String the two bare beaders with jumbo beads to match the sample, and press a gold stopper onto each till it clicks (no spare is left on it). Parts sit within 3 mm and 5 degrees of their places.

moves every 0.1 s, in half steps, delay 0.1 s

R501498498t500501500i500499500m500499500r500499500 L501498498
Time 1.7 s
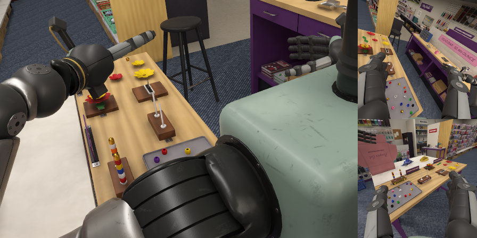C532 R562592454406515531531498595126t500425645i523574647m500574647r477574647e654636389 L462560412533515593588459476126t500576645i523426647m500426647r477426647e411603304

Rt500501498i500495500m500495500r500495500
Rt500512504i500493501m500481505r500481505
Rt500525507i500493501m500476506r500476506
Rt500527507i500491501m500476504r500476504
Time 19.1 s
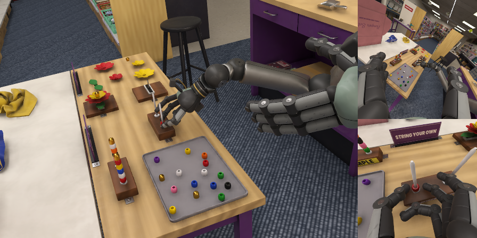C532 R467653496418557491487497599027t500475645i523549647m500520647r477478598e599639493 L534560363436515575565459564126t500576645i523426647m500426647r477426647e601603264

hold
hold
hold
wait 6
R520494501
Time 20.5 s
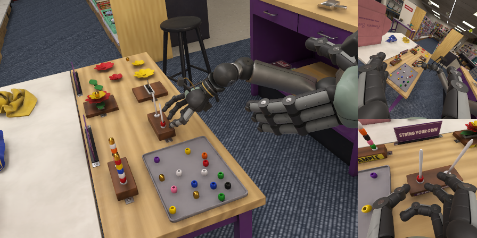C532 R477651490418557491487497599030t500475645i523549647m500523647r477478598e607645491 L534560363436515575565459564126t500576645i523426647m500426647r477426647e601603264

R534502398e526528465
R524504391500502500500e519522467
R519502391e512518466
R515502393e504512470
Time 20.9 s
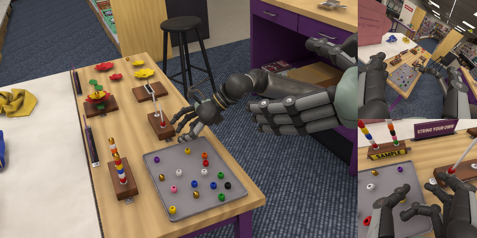C532 R482652467418557492488496599030t500475645i523549647m500523647r477478598e611650484 L534560363436515575565459564126t500576645i523426647m500426647r477426647e601603264

R512504394498500499500e496506476
R506504397e487500484
R502502406500500500500
R501502429
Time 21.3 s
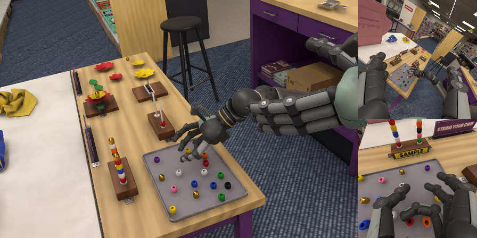C532 R483653445419558492488497599030t500475645i523549647m500523647r477478598e610651480 L534560362436515575565459564126t500576645i523426647m500426647r477426647e601603264

R501500452500500500500
R500498477
hold
R502498501500500500500
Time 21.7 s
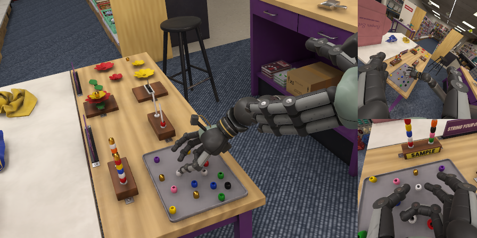C532 R483654438419558492488497599030t500475645i523549647m500523647r477478598e608650479 L534560362436515575565459564126t500576645i523426647m500426647r477426647e601603264

R502498504
R500500503
R496506502
R490514502
R492522504
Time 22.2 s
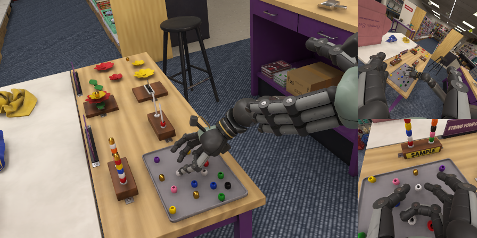C532 R482655438419558492488497599030t500475645i523549647m500523647r477478598e607650479 L534560362436515575565459564126t500576645i523426647m500426647r477426647e601603264

R495524503
R499522502e500496510
R502518501
hold
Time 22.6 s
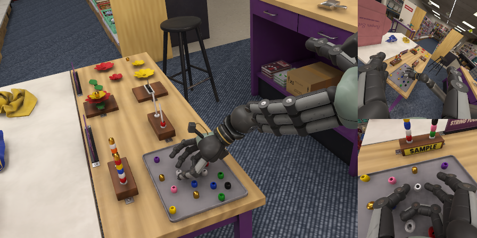C532 R481660438419558492488497599030t500475645i523549647m500523647r477478598e607649481 L534560362436515575565459564126t500576645i523426647m500426647r477426647e601603264

R503502500
hold
hold
Rt500507500m500497501
hold
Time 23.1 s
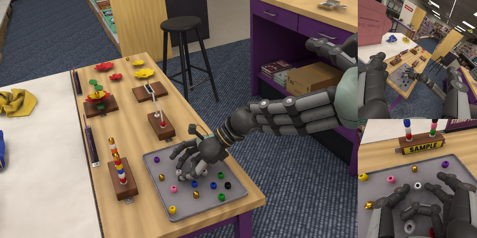C532 R481661438419558492488497599029t500476645i523549647m500522647r477478598e608649481 L534560362436515575565459564126t500576645i523426647m500426647r477426647e601603264

Rt500507500m500497501
Rt500505500m500497501
Rm500497501
Rm500496500
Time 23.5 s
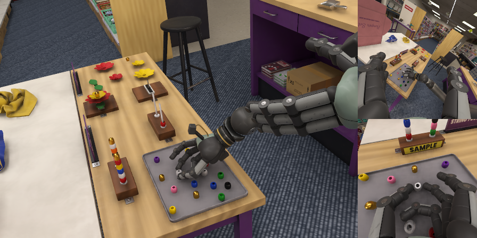C532 R481661438419558492488497599019t500483645i523549647m500519648r477478598e608649481 L534560362436515575565459564126t500576645i523426647m500426647r477426647e601603264

Rm500495500
Rm500494499
hold
Rm500494499
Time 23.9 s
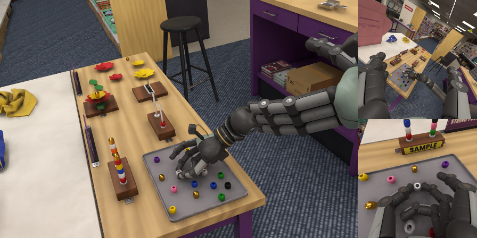C532 R481661438419558492488497599015t500483645i523549647m500515648r477478598e608649481 L534560362436515575565459564126t500576645i523426647m500426647r477426647e601603264

Rt500502500
Rt500502499
R503496503t500504499
R503482503t500505498
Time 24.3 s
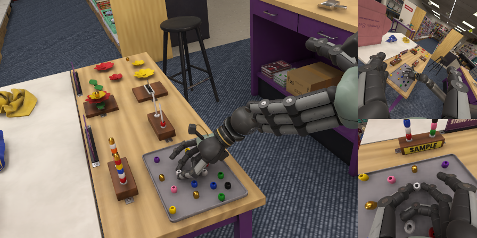C532 R481661438419558492488497599014t500483645i523549647m500514648r477478598e608649481 L534560362436515575565459564126t500576645i523426647m500426647r477426647e601603264

R501462506
R495444519
R491434536
R487434557e476496475
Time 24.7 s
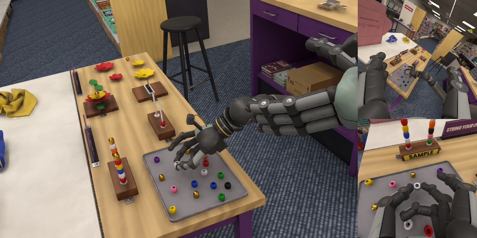C532 R480650442419558492488497599013t500484645i523549647m500515649r477478598e605649477 L534560362436515575565459564126t500576645i523426647m500426647r477426647e601603264

R484438574e470492473
R479442586500498500500e463486473
R478446588e456480475
R479448589500498500500e449472484
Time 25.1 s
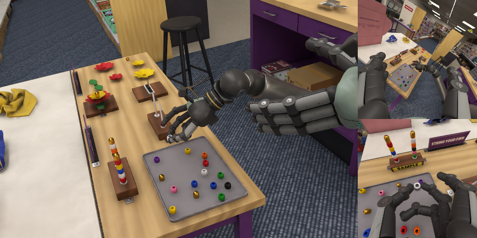C532 R475638459419558491487497599013t500484645i523549647m500515649r477478598e598647472 L534560362436515575565459564126t500576645i523426647m500426647r477426647e601603264

R480452592e446464497
R477454598500498500500e446456513
R477460598e450454527
R478470593500498500500e458456538
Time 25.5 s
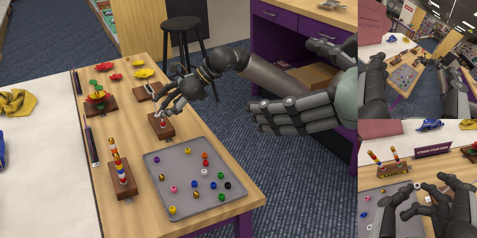C532 R470628479419558490486497599013t500484645i523549647m500515649r477478598e587638474 L534560362436515575565459564126t500576645i523426647m500426647r477426647e601603264

R481478587
R486484568
R491492546
R498496522
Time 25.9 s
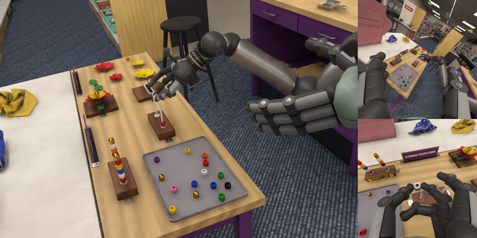C532 R467625494419558489485497599013t500484645i523549647m500515649r477478598e583632481 L534560363436515575565459564126t500576645i523426647m500426647r477426647e601603264

hold
hold
hold
R507512501
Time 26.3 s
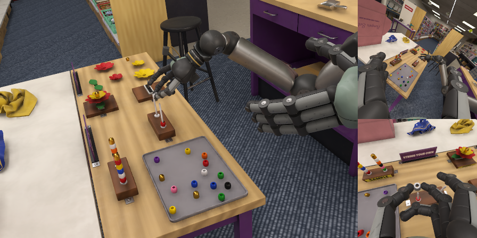C532 R466625495419558490485497599013t500484645i523549647m500515649r477478598e583632481 L534560363436515575565459564126t500576645i523426647m500426647r477426647e601603264

R512524502
R510526503
R506522502
R504522501
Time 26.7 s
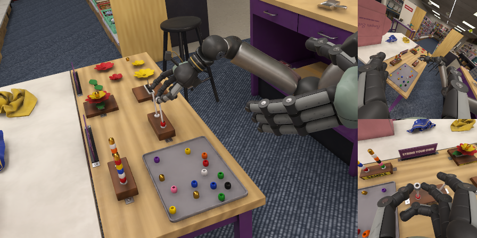C532 R468631495419558490485497599013t500484645i523549647m500515649r477478598e586635481 L534560363436515575565459564126t500576645i523426647m500426647r477426647e601603264

R503522500
R503532500
R503544500
R502554501
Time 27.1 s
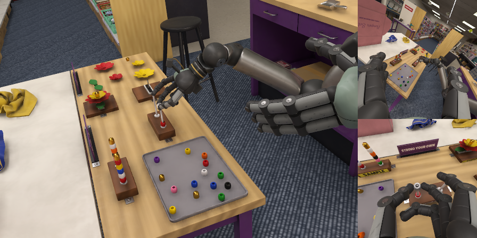C532 R468638495419558490485497599013t500484645i523549647m500515649r477478598e590638482 L534560363436515575565459564126t500576645i523426647m500426647r477426647e601603264

R502558501
R503548500
R503532500
R503514500
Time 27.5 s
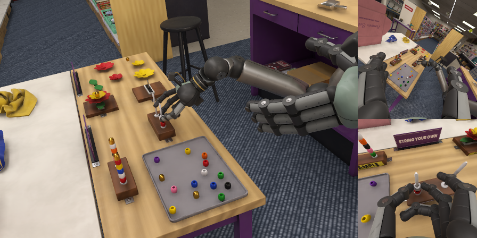C532 R468648495419558490485497599013t500484645i523549647m500515649r477478598e594641482 L534560363436515575565459564126t500576645i523426647m500426647r477426647e601603264

R503504500
hold
hold
R502498501t500494500m500503500
Rt500496499
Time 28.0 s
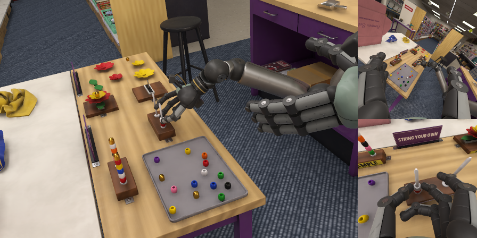C532 R468649495419558490485497599014t500483645i523549647m500515649r477478598e594642482 L534560363436515575565459564126t500576645i523426647m500426647r477426647e601603264

Rt500496498m500503499
Rt500494499m500503499
Rt500494501m500503500
Rt500496501m500503499
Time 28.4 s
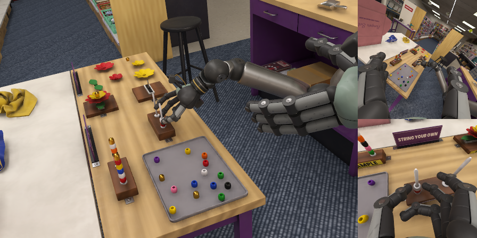C532 R468649495419558490485497599024t500477644i523549647m500519648r477478598e594642482 L534560363436515575565459564126t500576645i523426647m500426647r477426647e601603264

Rt500498501m500503499
Rm500503499
hold
hold
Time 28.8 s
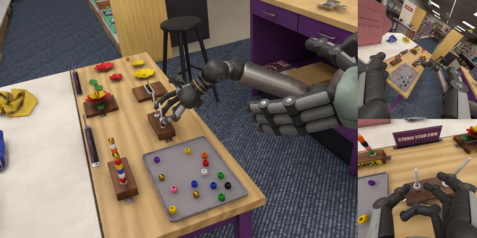C532 R468649495419558490485497599029t500476645i523549647m500522647r477478598e594642482 L534560363436515575565459564126t500576645i523426647m500426647r477426647e601603264

Re500494513
Re504490527
Re506490533
R509498502e507494529
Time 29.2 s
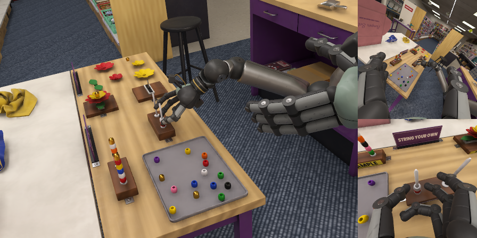C532 R468649495419558490485497599029t500475645i523549647m500522647r477478598e596640486 L534560363436515575565459564126t500576645i523426647m500426647r477426647e601603264

R526496503e515502517
R542492493500498500500
R555492470
R561496444500496497500
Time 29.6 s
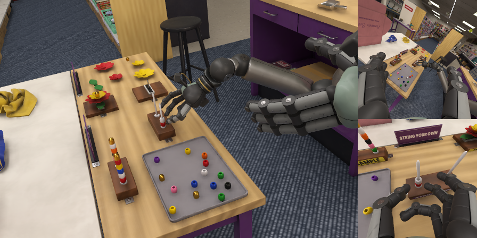C532 R475648493419558489485497599029t500475645i523549647m500522647r477478598e601643487 L534560363436515575565459564126t500576645i523426647m500426647r477426647e601603264

R554502420502494494500
R545504410502492494500
R541506405502490491500
R540504406502490491500
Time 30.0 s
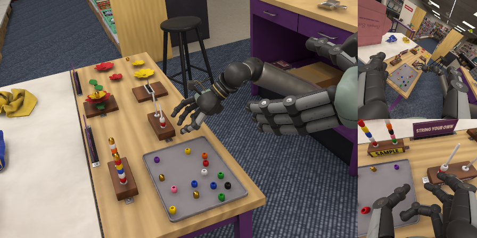C532 R486649474423562486479496598029t500475645i523549647m500522647r477478598e606649479 L534560363436515575565459564126t500576645i523426647m500426647r477426647e601603264

R540504406502488491500
R543506403502488491500e494508459
R541504405503488490500e491506457
R540506406503488490500e489502450
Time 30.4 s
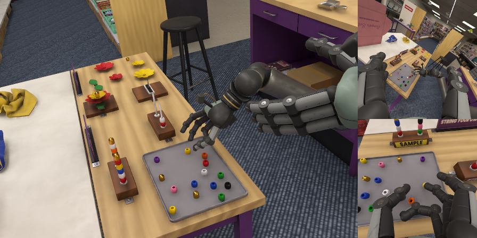C532 R495651453428567481471495596029t500475645i523549647m500522647r477478598e606651470 L534560363436515575565459564126t500576645i523426647m500426647r477426647e601603264

R538504405502490491500e489502444
R539504408502490491500e486500463
R538504409501490493500e479486535
R532504426502494494500e473474581
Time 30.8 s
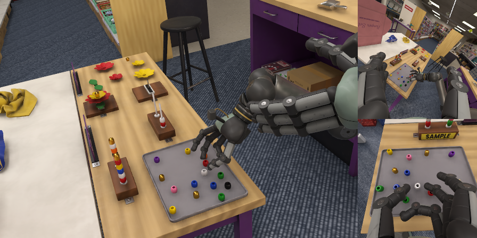C532 R502652432434571478464496593029t500475645i523549647m500522647r477478598e603651465 L534560362436515575565459563126t500576645i523426647m500426647r477426647e601603264

R528510450502496494500e475476565
R518504471e482484532
R510500485e489492514
R504498495498498499500e496496505
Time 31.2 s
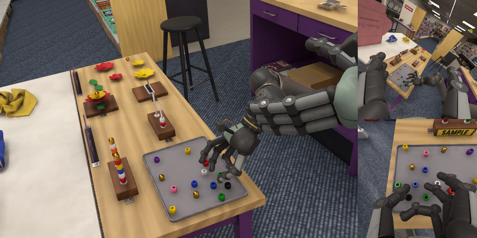C532 R506654424436573478462495593029t500475645i523549647m500522647r477478598e600647474 L534560363436515575565459564126t500576645i523426647m500426647r477426647e601603264

Re499498502
hold
hold
hold
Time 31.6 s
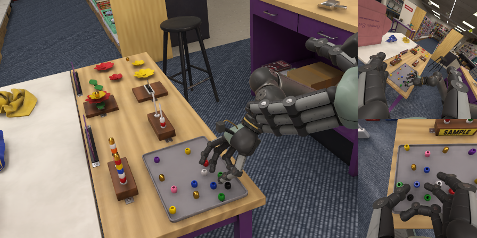C532 R506654424436573477462496592029t500475645i523549647m500522647r477478598e600647475 L534560363436515575565459564126t500576645i523426647m500426647r477426647e601603264

R502498504
hold
R502498504
hold
hold
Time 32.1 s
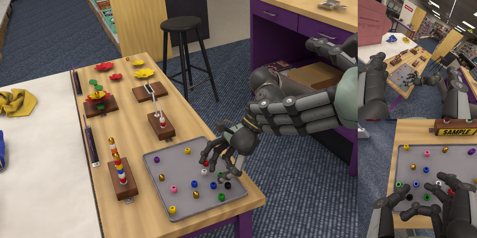C532 R506654425436573477462496592029t500475645i523549647m500522647r477478598e600647475 L534560362436515575565459564126t500576645i523426647m500426647r477426647e601603264

R496506499
R491514495
R491522495
R494524498e522512505
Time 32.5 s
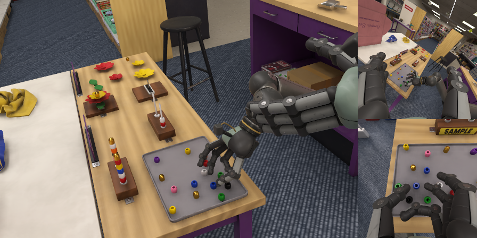C532 R504657424436574477462496592029t500475645i523549647m500522647r477478598e601647476 L534560362436515575565459564126t500576645i523426647m500426647r477426647e601603264

R499522502e524514499
R502516501e521512499
R503510503e514506501
hold
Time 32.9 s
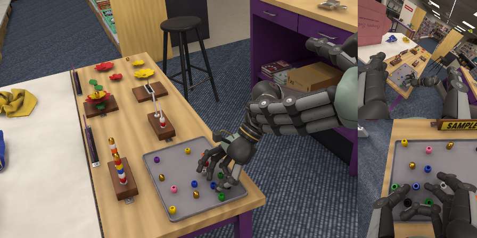C532 R504661424436573477462496592029t500475645i523549647m500522647r477478598e606650475 L534560362436515575565459564126t500576645i523426647m500426647r477426647e601603264

hold
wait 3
R503496500
R501496498
hold
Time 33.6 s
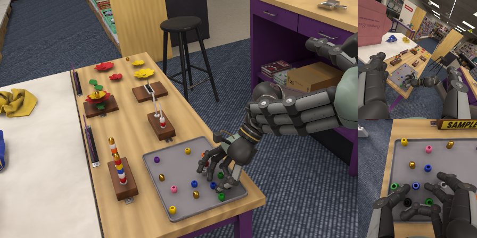C532 R504661423436573477462496592029t500475645i523549647m500522647r477478598e606650475 L534560362436515575565459564126t500576645i523426647m500426647r477426647e601603264

hold
hold
Rt500506501m500497501
hold
Rt500507500m500497501
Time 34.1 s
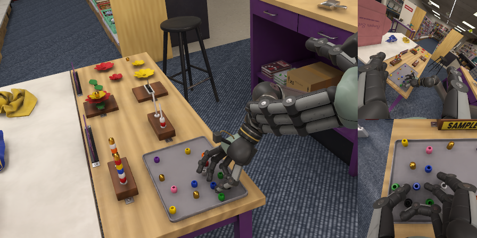C532 R504661423436573477462496592025t500478645i523549647m500521648r477478598e605650475 L534560362436515575565459564126t500576645i523426647m500426647r477426647e601603264

Rt500505500m500496501
Rm500495500
Rm500495500
Rm500494499
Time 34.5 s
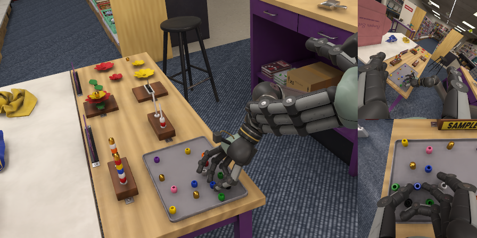C532 R504661423436573477462496592016t500483645i523549647m500516648r477478598e605650475 L534560362436515575565459564126t500576645i523426647m500426647r477426647e601603264

Rm500494499
Rt500502499m500493498
Rm500493498
Rt500504498
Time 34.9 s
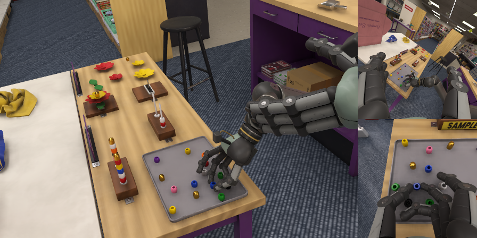C532 R504661423436573477462496592013t500482645i523549647m500513648r477478598e605650475 L534560362436515575565459564126t500576645i523426647m500426647r477426647e601603264

Rt500505498
R503496503t500506497
R503482503t500507497e494504472
R500464503
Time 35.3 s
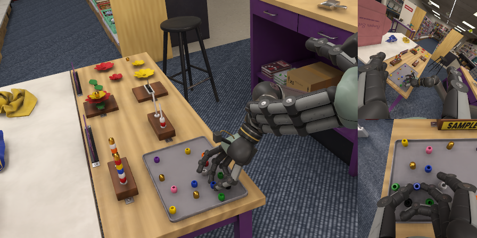C532 R504659423436573477462496592012t500484644i523549647m500514648r477478598e605650473 L534560363436515575565459564126t500576645i523426647m500426647r477426647e601603264

R494452511e457486470
R488454521e439456546
R488470524500502500500e453456567
R496488517e481478536
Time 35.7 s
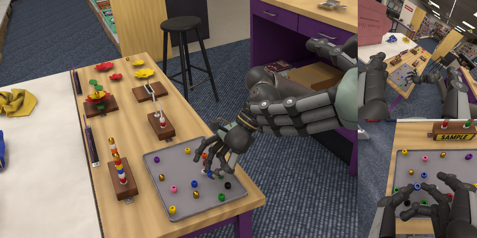C532 R502651427435573477462496593012t500485644i523549647m500514649r477478598e596644477 L534560362436515575565459564126t500576645i523426647m500426647r477426647e601603264

R502496504e495496506
hold
hold
R494490513499500502500
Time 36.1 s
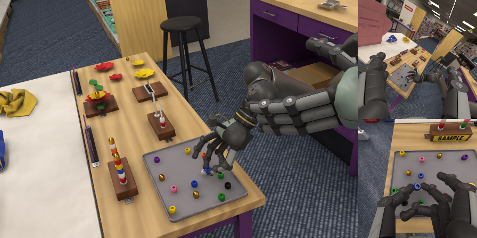C532 R502651427436573477462496593012t500485644i523549647m500514649r477478598e595643477 L534560362436515575565459564126t500576645i523426647m500426647r477426647e601603264

R486482530499502504500
R477470551499506504500
R470458566498510506500e484478533
R464452573498512509500e487472548
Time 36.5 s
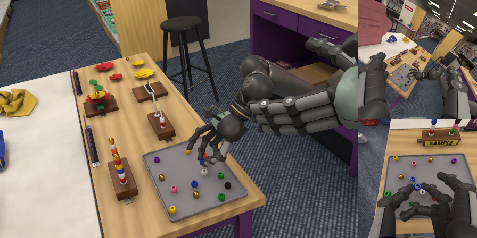C532 R497645436432571479466496594012t500485644i523549647m500514649r477478598e593640482 L534560362436515575565459564126t500576645i523426647m500426647r477426647e601603264

R460452578498512512500e494474549
R460454581497512510500
R459458582497514510500
R458462584498512509500
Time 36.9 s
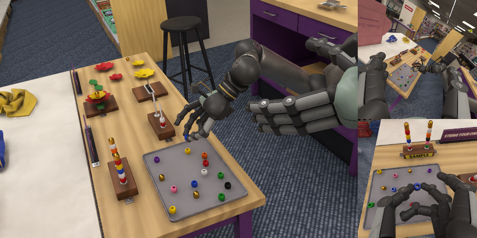C532 R487635454426565484476495597012t500485644i523549647m500514649r477478598e592636491 L534560363436515575565459564126t500576645i523426647m500426647r477426647e601603264

R458466584499510504500
R456466586500512497500
R456472586501514493500
R455476587503514490500
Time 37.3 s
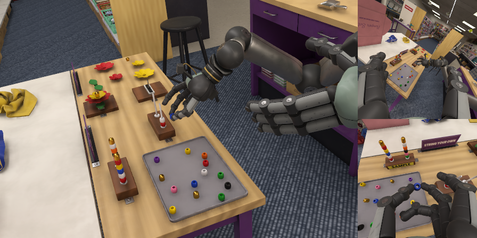C532 R477628472425566491484496599012t500485644i523549647m500514649r477478598e587627496 L534560363436515575565459564126t500576645i523426647m500426647r477426647e601603264

R456480586502514488500
R456482583500514490500
R461486577502514491500
R472490557502510494500
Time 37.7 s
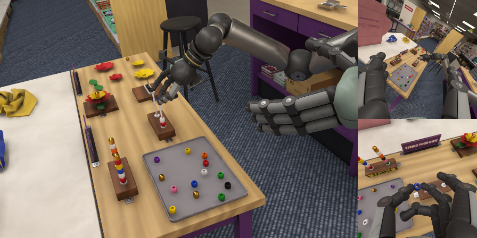C532 R468625490430572498494496600012t500485644i523549647m500514649r477478598e579616499 L534560363436515575565459564126t500576645i523426647m500426647r477426647e601603264

R483492537
R493496518501502498500
R501498506
hold
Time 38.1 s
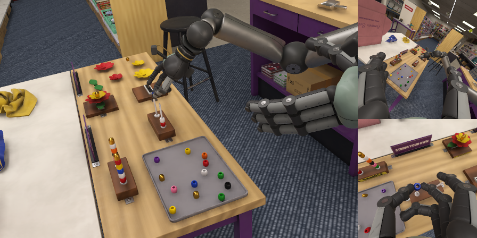C532 R465624495432573500496496600012t500485644i523549647m500514649r477478598e578612500 L534560363436515575565459564126t500576645i523426647m500426647r477426647e601603264

hold
hold
hold
R511510499
R520522498
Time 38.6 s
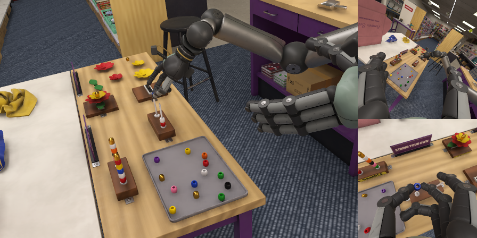C532 R465625495432573500496496600012t500485644i523549647m500514649r477478598e578613500 L534560363436515575565459564126t500576645i523426647m500426647r477426647e601603264

R518528500
R510526500
R504524498
R503528500
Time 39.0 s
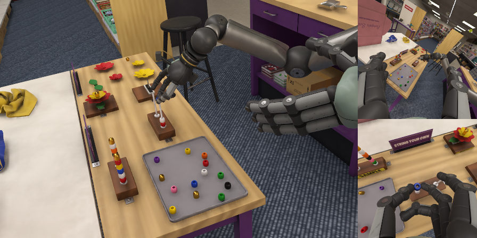C532 R468631495432573500496496600012t500485644i523549647m500514649r477478598e582618500 L534560363436515575565459564126t500576645i523426647m500426647r477426647e601603264

R503540500
R503554500
R503552500
R503538500
